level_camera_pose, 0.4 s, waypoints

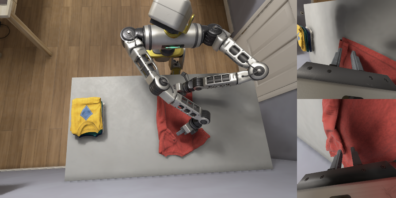R 234 1045 74, -43 84 -31, 71 53 46, 27. L 177 1051 326, -67 74 -4, 74 68 4, 29. Base. Camera 1902, 4 96 26, 100 -4 0
R558761268457584469571553546027 L544763331433574496574568504029 B500500500

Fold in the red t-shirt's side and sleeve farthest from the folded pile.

R561753270464590474580544540030 L548754332443582497582557503029
